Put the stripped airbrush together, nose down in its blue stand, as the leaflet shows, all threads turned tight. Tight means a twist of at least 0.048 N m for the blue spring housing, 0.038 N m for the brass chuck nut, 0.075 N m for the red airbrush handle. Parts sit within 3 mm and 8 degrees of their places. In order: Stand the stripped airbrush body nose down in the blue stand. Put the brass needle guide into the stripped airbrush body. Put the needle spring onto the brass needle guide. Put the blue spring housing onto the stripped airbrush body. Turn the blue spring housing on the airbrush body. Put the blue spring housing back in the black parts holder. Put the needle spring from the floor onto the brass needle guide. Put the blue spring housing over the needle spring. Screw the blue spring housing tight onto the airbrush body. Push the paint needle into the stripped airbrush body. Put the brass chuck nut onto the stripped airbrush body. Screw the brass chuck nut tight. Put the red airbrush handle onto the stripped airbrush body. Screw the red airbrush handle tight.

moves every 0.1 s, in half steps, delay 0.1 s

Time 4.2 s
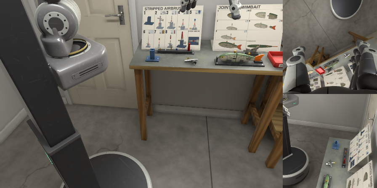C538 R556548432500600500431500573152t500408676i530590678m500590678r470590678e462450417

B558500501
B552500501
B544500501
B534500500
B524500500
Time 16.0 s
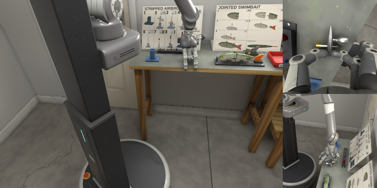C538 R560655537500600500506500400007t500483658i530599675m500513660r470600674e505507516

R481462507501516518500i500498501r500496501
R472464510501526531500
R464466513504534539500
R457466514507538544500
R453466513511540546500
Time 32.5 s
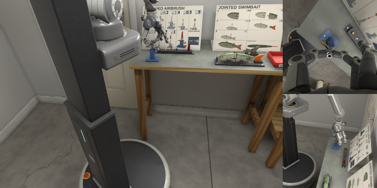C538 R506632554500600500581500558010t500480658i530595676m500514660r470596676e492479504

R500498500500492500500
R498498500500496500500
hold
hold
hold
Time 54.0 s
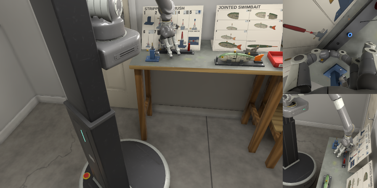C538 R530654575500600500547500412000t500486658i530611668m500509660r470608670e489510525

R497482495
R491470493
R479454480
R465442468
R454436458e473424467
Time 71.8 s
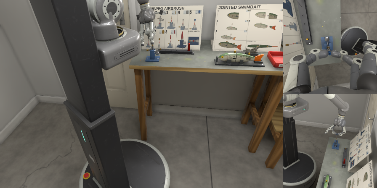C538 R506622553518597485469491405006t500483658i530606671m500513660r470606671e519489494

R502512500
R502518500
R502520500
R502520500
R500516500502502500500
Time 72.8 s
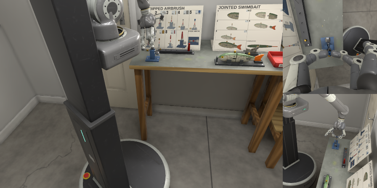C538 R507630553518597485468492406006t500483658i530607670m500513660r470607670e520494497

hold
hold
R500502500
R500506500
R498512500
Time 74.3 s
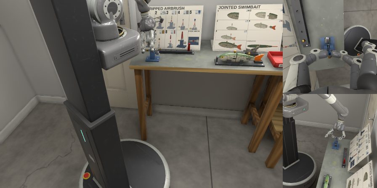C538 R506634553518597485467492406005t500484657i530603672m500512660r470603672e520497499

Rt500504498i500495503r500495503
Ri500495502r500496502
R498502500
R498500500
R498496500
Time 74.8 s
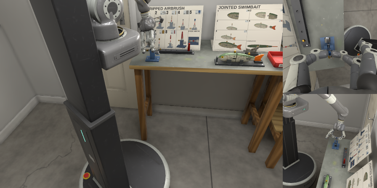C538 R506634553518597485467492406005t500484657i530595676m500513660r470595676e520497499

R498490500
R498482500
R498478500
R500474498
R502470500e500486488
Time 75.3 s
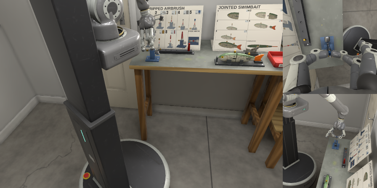C538 R506630553518597485468492406005t500484657i530595676m500513660r470595676e520494498

R502470500t500502499m500494497r500499500e502488488
R502476500t500501500i500504499m500496498r500503499
R502480500i500507497r500507497
R502484500498502500500i500508496r500509496
R502490500i500507496r500507496
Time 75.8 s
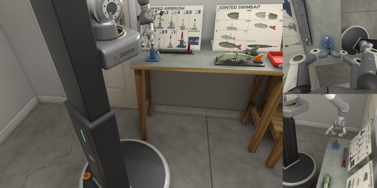C538 R506623553518597485467492406006t500483658i530600674m500513660r470600674e519490495

R502496500
R502498500i500504498r500503498
hold
hold
hold
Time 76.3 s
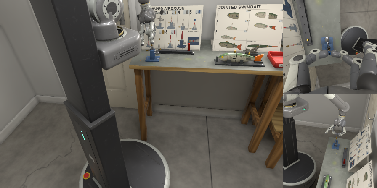C538 R507622553518597484467491406006t500483658i530607670m500513660r470606671e519489494

hold
hold
hold
hold
hold
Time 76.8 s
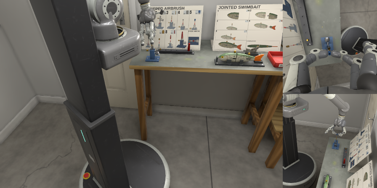C538 R507622553518597484467491406006t500483658i530607670m500513660r470606671e519489494

hold
hold
hold
hold
hold
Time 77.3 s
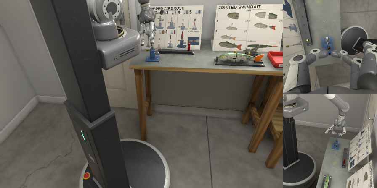C538 R507622553518597484467491406006t500483658i530607670m500513660r470606671e519489494

R500502498
R498506498502500502500
R498514498
R498518498501502504500
R496522499501502504500
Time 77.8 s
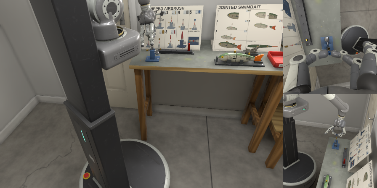C538 R506624553517597485467491406006t500483658i530607670m500513660r470606671e520490494

R496522499501502504500
R496518497502500502500
R498512500
R498508500
R500506500
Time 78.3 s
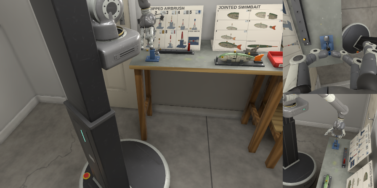C538 R506629553514598486466491406006t500483658i530607670m500513660r470606671e522494495

Rr500501499
Rt500503499i500498501r500499500
Ri500497502m500495498r500496502
Rt500504498i500495503r500494503
Ri500494503m500494497r500495503
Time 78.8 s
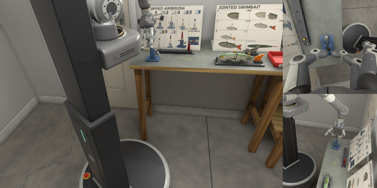C538 R506629553514598486466491406005t500484657i530605671m500512660r470604671e522494495

Rt500505498m500493497r500495503
Ri500496502r500495503
Rt500504498i500495502r500495503
R500498500
R500494500
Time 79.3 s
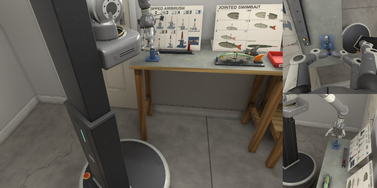C538 R506629553514598486466491406005t500484657i530597675m500512660r470596676e522494495

R500488500i500498501m500494497
R500480498t500502499i500501500m500496498r500501499
R500476498t500501500i500505498m500497499r500505497
R500480500500502502500i500508496r500508496
R500484500t500502499i500508496r500509496
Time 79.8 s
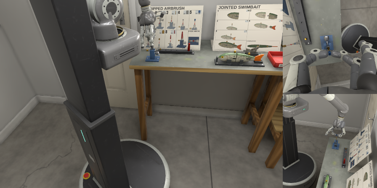C538 R506625553514598486466492406006t500484658i530598675m500513660r470598675e521491494

R500488500i500506496r500507497
R500492500
hold
Ri500502499r500502499
hold
Rr500502498
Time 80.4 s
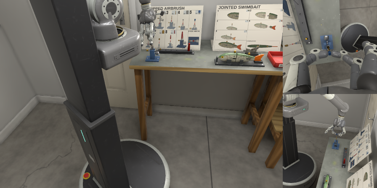C538 R506623553513598486465491407006t500484658i530606670m500513660r470608670e521490493

Ri500501500r500502498
hold
Rr500499500
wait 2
R500504500
R498506500
R498512500498502500500
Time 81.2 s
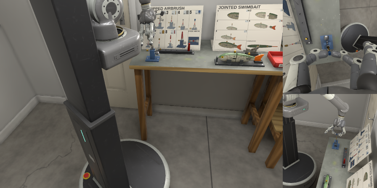C538 R506623553513598486465491407006t500484658i530608670m500513660r470607669e521490493

R496518499
R496520499498500500500
R498518500498500500500
R498516500
R500512500e508516503
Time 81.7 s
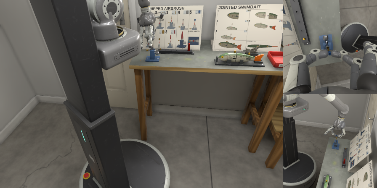C538 R505627553513598484465489407006t500484658i530608670m500513660r470607669e521493496

R500508500e508512501
R500506500500500502500e504506503
hold
hold
hold
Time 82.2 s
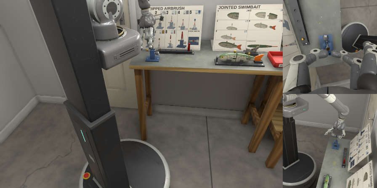C538 R505630553513598483465489407006t500484658i530608670m500513660r470607669e522495496

R500500498
hold
R500502500
R500506500
R502510500500502500500
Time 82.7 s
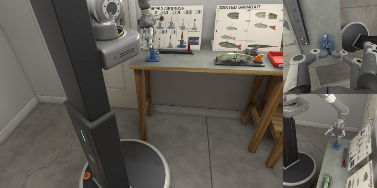C538 R505630553513598483465489407006t500484658i530608670m500513660r470607669e522495496

R502514500
R502516500
R502514502
R504510503
R504506501
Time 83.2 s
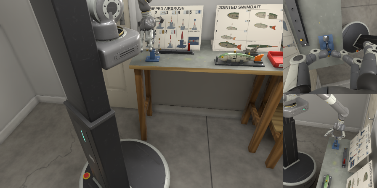C538 R505634553512598483464489407006t500484658i530608670m500513660r470607669e523498498

R502504500
R502504500i500499500m500495498r500499501
Ri500498501m500496498r500498502
Rr500499501
hold
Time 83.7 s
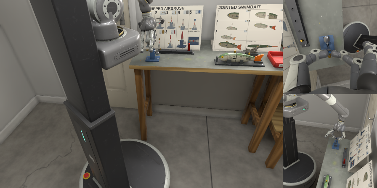C538 R506635553513598483464489407006t500484657i530606670m500513660r470607670e523499498

Ri500501499r500501499
hold
Rt500501500i500501500m500498499
Rt500500499i500500501m500499500r500499501
Rt500498500i500499501m500501500r500499501
Rt500497500m500503500
Rt500496500m500504500
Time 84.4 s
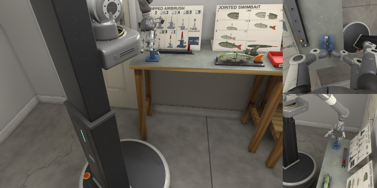C538 R506635553513598483464489407007t500483657i530607671m500514661r470606670e523499498

hold
Rt500499500i500508494m500503500r500508495
Ri500513491r500513491
R500500500502496502500i500514490m500501499r500514490
R500498498507486507500i500511492r500511492
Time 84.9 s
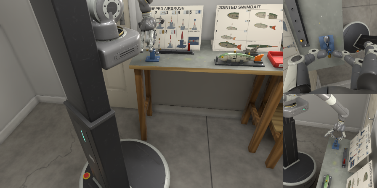C538 R506635553513598483464489407015t500480657i530612666m500518661r470613667e523499498

R502496498510478512500i500506495r500507494
R504496499510476514500i500503497
R502496498510476516500i500502498r500503498
R500496498510474516500i500504496r500504496
R500496498506480511500t500505500i500504497m500495500r500502498
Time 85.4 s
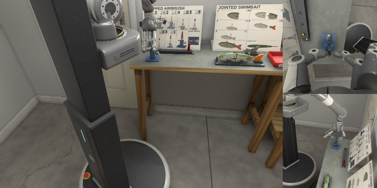C538 R506634553505600493483494402015t500480657i530621660m500518660r470622659e529498491

R502498500503492507500
Rm500495500
R500500500t500504500m500495500
Rt500499500m500499500
Rt500500499i500498502m500496498r500498502
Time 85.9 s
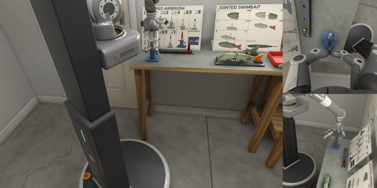C538 R506634553499600496492496400006t500484658i530624657m500514660r470625657e532498487

Rt500503497i500493506m500493495r500493506
Rt500505497m500492495r500493506
R500500500500522500500t500504498i500492506m500494497r500492506e502504498
R498500500500562500500t500502499i500492506m500497499r500492506
R498500500500588500500i500492506m500497500r500493505
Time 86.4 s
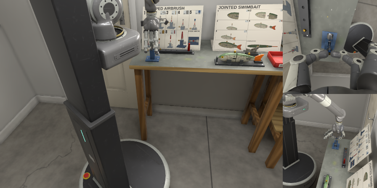C538 R506634553499600496485496401004t500484657i530617663m500512659r470617663e532499487

R498500500500596500500i500494504r500494504e496494499
R500502500500598500500
R500502500500598500500t500503500i500499500m500497499e480480511
R498502502500596500500
R498502502500596500500i500501499r500501499e463468518
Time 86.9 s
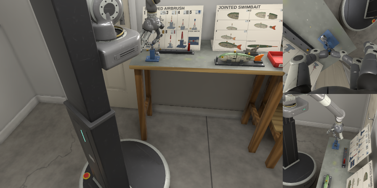C538 R505633553496600498413496451004t500484657i530609669m500511659r470609669e529495487

R500502500500596502500e456466521
R500504502500596500500
R500504500500598500500
R500502500500598500500
R500502500500600500500
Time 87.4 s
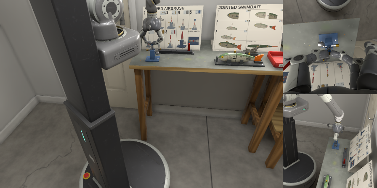C538 R505633554497600502409496541004t500485657i530610668m500512659r470610668e519487492

R500504500500602500500
R500504500500602502500
R502504500500600502500
R502504500500602500500
R502504500500602500500
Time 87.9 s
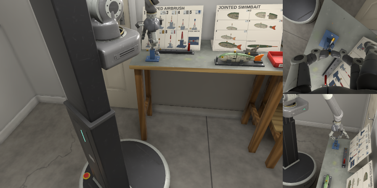C538 R506633554499600504483496598004t500485657i530610668m500512660r470610668e509482497

R502504498500600500500e456492520
R502504498498600500500
R500504498498602500500
R500504498500602500500
R502504498500602498500
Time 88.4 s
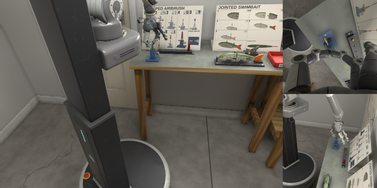C538 R506633554503600503573496568004t500485657i530610668m500512659r470610668e496479503

R502504498500602500500
R500504498500600500500e465504519
R500504498498600500500
R500504498498602500500
R498504498500602500500
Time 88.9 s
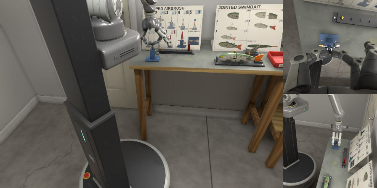C538 R506633554504600499597496478004t500485657i530610668m500512659r470610668e485479508

R500504498500600498500
R500504498498600500500
R498504498500602500500e469512515
R498504498500602500500
R498504498500602500500
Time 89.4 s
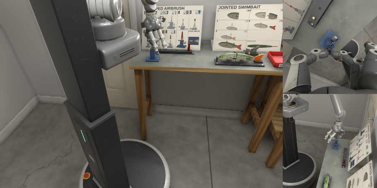C538 R506633553501600496535496406004t500485657i530610668m500512659r470610668e474481512

R498504500498600500500
R498504500498594500500
R498504500500558500500
hold
R498504500500502500500
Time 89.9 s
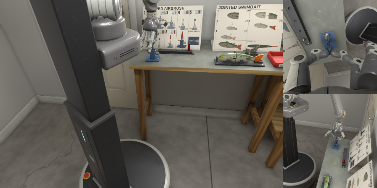C538 R506633553498600497453496412004t500485657i530610668m500512660r470610668e466484515

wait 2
Rt500502499m500497499
Rt500501500m500499500
Rt500499500m500501500
Rt500498500m500502500
Rt500496500m500503500
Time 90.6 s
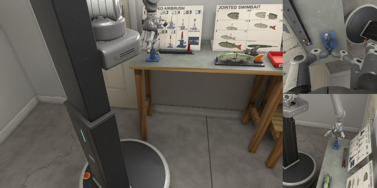C538 R506633553498600497452496412004t500485657i530610668m500513660r470610668e466484515

Rt500495500m500504500
hold
Rt500498500i500506496m500503500r500506496
R500500498500492500500i500510493r500510493
R502500498500456500500i500511492r500511492e523492494
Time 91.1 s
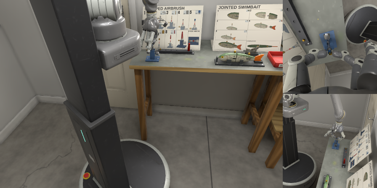C538 R505634553498600497452496412014t500480657i530611667m500517660r470611667e466484516

R502500500500416500500i500508493r500508494
R502498500500400500500i500505496r500505496
R500498500500398500500i500504497
R500500500500398500500r500501499
R502500500500400500500
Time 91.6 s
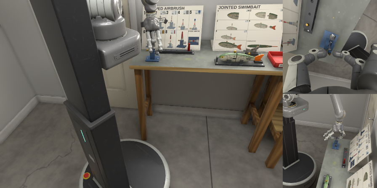C538 R506634553501600496524496403015t500480657i530624657m500518660r470624658e473482513

R502500500500400502500
R500500500500400500500r500502498
R500500500500400500500e539494482
R500500502500398500500
R502500500500400500500
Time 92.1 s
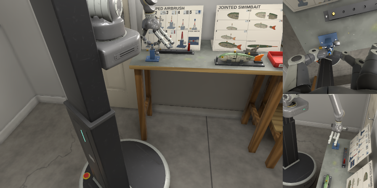C538 R506634553504600499594496466015t500480657i530625657m500518660r470623659e483480509

R500500500500400500500
R500498502500400502500
R500498502500398502500
R500500500500398500500
R498502500500400500500
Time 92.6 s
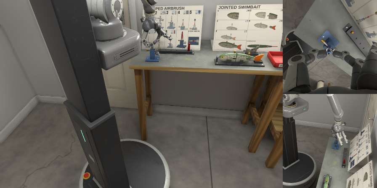C538 R506634554503600503580496560015t500480657i530625657m500518660r470623659e494479503

R498500500500400500500
R500500500500400500500
R500500500500400500500e556516476
R500500500500400502500
R500500500500400502500
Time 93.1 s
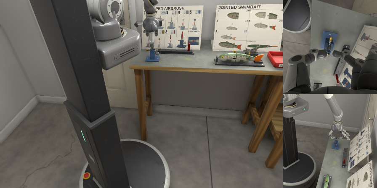C538 R506634554500600504494496600015t500480657i530625657m500518660r470623659e507482498

R500500500500398500500
R498500498500400500500
R498500498500402500500
R500502498500404500500
R500500498500404500500
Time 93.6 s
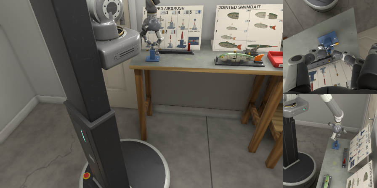C538 R505634554496600502414496551015t500480657i530625657m500518660r470623659e519487492

R500500500500404500500
R500500500500404500500
R500500498500404500500
R500500498500404500500
R500500498500404500500
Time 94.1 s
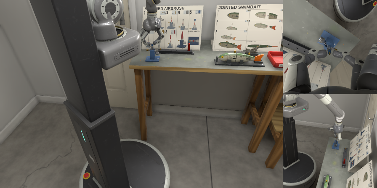C538 R505634553496600499408496461015t500480657i530625657m500518660r470623659e526492489

R500502500500404500500
R500500500500426500500t500505500m500495500r500502498e510512498
R500500500500466500500
hold
Rt500503500m500495500
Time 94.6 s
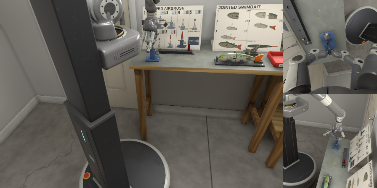C538 R506634553498600496457496410009t500483657i530625657m500515660r470622659e529495489

Rt500499500m500499500
Rt500500499i500498501m500496498r500501499
Rt500503498i500494505m500493496r500497502
R500500500t500505497i500493506m500492495r500493506
R500500500500522500500i500492506r500492506
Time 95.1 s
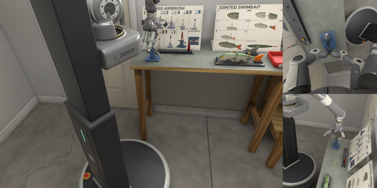C538 R506634553498600496456496410005t500483657i530622659m500512659r470620661e529495489

R500500500500562500500t500505498i500492506m500494497r500494504
R500500500500588500500t500503499i500492506m500496499r500497502
R498500500500596500500i500492505r500496502
R500500502500598500500i500493504m500497499e487488504
R500502502500598500500i500497501r500498501
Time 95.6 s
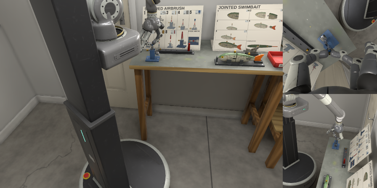C538 R505634553496600498413496450004t500484657i530610668m500511659r470610668e526493489

R500502500500596500500
R500500500500596500500i500503499m500497499
R500502500500598500500i500503499r500501499
R500502502500598500500
R500500500500596500500
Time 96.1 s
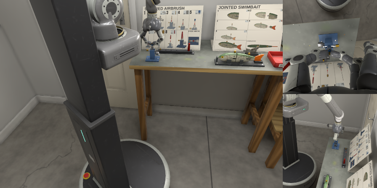C538 R505634554496600502409496541004t500484657i530609669m500512659r470608669e520487492

R500500500500598500500i500501499r500501499e470484513
R500502500500602500500
R502502500500602500500
R502502500500600500500
R502502500500602500500
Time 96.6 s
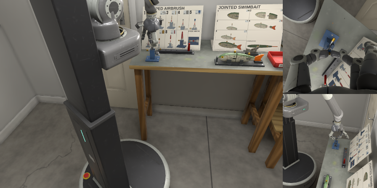C538 R506634554500600504482496598004t500484657i530610668m500512659r470610668e509482496

R502502500500602500500
R502500500500600500500
R502502498500602500500
R500502498500602500500
R500502498500600500500
